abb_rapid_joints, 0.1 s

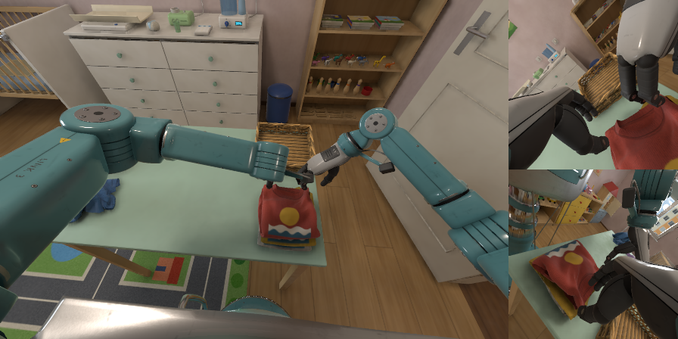R joints 51 31 -44 87 84 -87 -64, 466 -141 899, 0 0 -100, -21 98 0, 42, tips 15 19 124, 21 75 125, 4 75 126. L joints 83 11 -101 100 38 -85 101, 480 -7 899, 0 0 -100, -100 -8 0, 42, tips 15 -18 124, 21 -76 125, 4 -75 125. Torso joints 326. Base. Camera 136 7 1374, 61 5 -79, 9 -100 0
T_ROB_R: MoveAbsJ [51.4,31.1,-43.6,86.6,84.2,-87.3,-64.1], vmax, fine, tool0;
T_ROB_R: g_MoveTo 41.7;
T_ROB_R: Set_thumb [14.8,18.7,124.2];
T_ROB_R: Set_index [21.2,75.3,125.2];
T_ROB_R: Set_middle [3.8,75.4,125.5];
T_ROB_L: MoveAbsJ [83.4,11.3,-100.8,99.9,37.8,-85.0,101.1], vmax, fine, tool0;
T_ROB_L: g_MoveTo 42.3;
T_ROB_L: Set_thumb [14.9,-18.1,124.1];
T_ROB_L: Set_index [21.2,-75.6,125.1];
T_ROB_L: Set_middle [4.3,-75.3,125.0];
Set_torso [326.0];
Set_base [0.0,0.0,0.0];

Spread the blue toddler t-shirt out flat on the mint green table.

T_ROB_R: MoveAbsJ [51.3,31.2,-43.6,86.9,84.1,-87.1,-63.7], vmax, fine, tool0;
T_ROB_R: g_MoveTo 41.6;
T_ROB_R: Set_thumb [14.7,18.3,124.2];
T_ROB_R: Set_index [21.2,75.2,125.3];
T_ROB_R: Set_middle [3.7,75.1,125.4];
T_ROB_L: MoveAbsJ [83.8,11.6,-101.2,100.3,38.0,-84.5,101.0], vmax, fine, tool0;
T_ROB_L: g_MoveTo 42.6;
T_ROB_L: Set_thumb [15.1,-17.7,124.1];
T_ROB_L: Set_index [21.2,-75.1,125.1];
T_ROB_L: Set_middle [4.5,-75.1,125.0];
Set_base [0.1,0.3,0.0];
